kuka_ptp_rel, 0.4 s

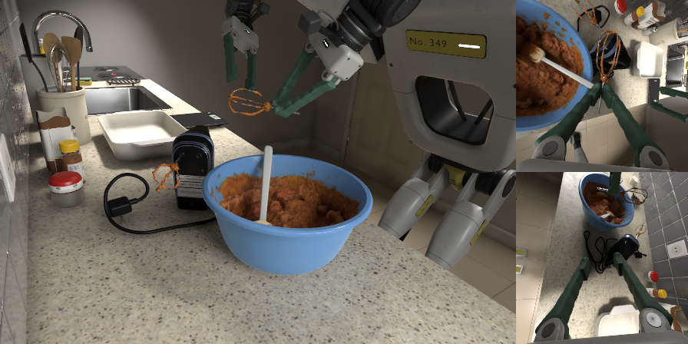R joints -14 130 38 113 -17 22 -125, 610 -203 236, 30 66 -69, 85 13 50, 48. L joints 125 28 -76 99 -69 -3 -20, 649 27 229, 35 -52 -78, -15 -85 50, 2. Torso joints 436. Camera 1019 547 381, -48 -77 -41, -86 51 5

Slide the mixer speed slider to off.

R: PTP_REL {A1 -2.73, A2 0.15, A3 0.31, A4 -1.29, A5 -0.77, A6 -2.76, A7 10.55}
L: PTP_REL {A1 -0.24, A2 -3.38, A3 -0.89, A4 -5.13, A5 -1.72, A6 -5.86, A7 11.86}
L: GRIP(0.0)
